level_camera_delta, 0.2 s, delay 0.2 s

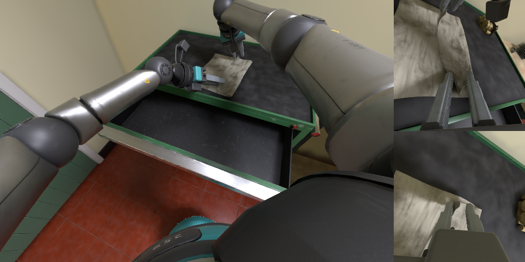R 176 332 636, 42 81 41, 91 -38 -17, 21. L 76 333 449, 75 47 45, 65 -61 -44, 21. Camera 1325, 0 81 58, 100 0 0

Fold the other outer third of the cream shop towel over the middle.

R476478512511500511501 L477477511509496522501
